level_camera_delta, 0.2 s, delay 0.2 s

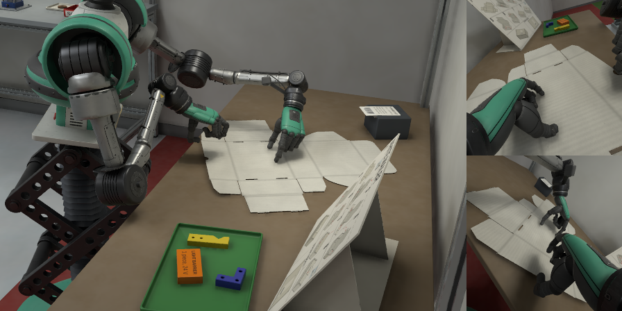R -40 700 1506, 14 99 3, 98 -15 14, 30, tips 16 16 107, 16 78 108, 6 43 75, -10 40 66, -22 39 60. L 150 732 1524, -36 93 -6, -16 0 99, 48, tips 17 -4 124, 16 -90 125, 6 -44 70, -10 -41 63, -21 -40 56. Base. Camera 748, 2 44 90, 100 -4 0

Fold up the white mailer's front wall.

R505529502500500500499t500501500i500500500m500500500r500501500l500500500 L495518502502500502497t499498500i499501501m500500500r500500500l500500500 B500500500
